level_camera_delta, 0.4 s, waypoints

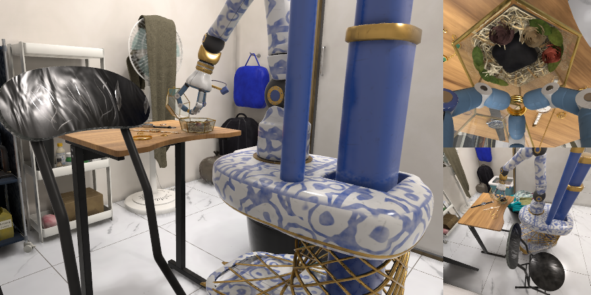R -110 124 1138, -32 95 0, -54 -18 -82, 16, tips 0 -16 132, 14 8 132, -14 8 132. Base. Camera 875, 0 21 98, 100 -2 0

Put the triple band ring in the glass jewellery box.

R499508500500500500486t500503498i494497497m506497497 B500500500
